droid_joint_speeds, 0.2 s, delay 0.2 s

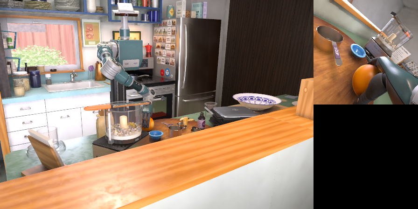R joints 77 17 -125 101 32 -95 142, 500 -65 63, 18 -15 -97, 77 -59 23, 96, tips 15 -15 122, 21 95 125, 4 98 125, -12 100 122, -28 93 108. Torso joints 914. Base. Camera 1763 -794 612, -81 51 -27, 53 85 1

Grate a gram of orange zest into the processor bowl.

[0.00, 0.00, 0.00, 0.00, 0.00, 0.00, 0.00, 0.21, -0.003, 0.078, 0.020, 0.000, -0.075, 0.005, 0.000, 0.026, 0.000, 0.000, 0.008, -0.001, 0.000, 0.038, -0.007, 0.000, 0.000, 0.000, 0.00]
